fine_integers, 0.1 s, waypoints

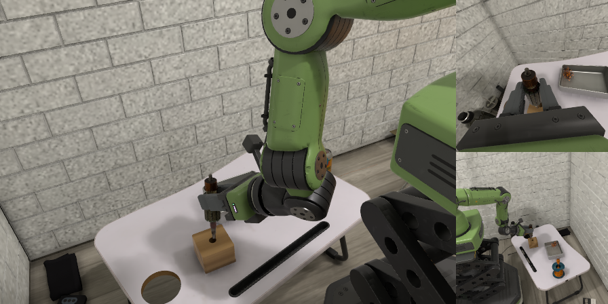R 408 281 435, 78 42 -46, 41 -90 -12, 32. Camera -113 444 900, 78 -30 -56, -40 -91 -7
40813,28090,43509,-24002,-4329,-14133,3200

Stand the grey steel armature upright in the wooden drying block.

40899,28726,43542,-23811,-5242,-15096,0
